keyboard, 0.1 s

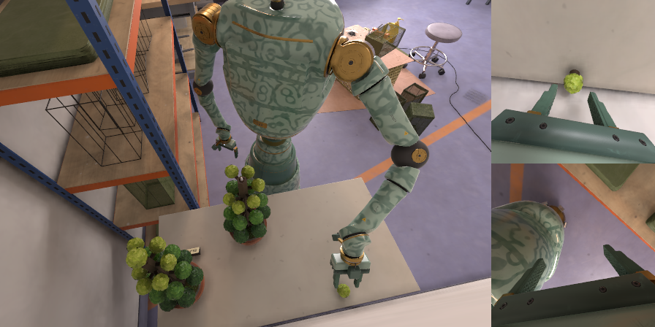R -169 1216 897, 1 100 0, -87 1 50, 110. L 296 943 126, 1 87 -50, 100 0 2, 58. Base. Camera 1715, -4 83 55, 100 5 0

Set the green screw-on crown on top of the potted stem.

L> f11 s6
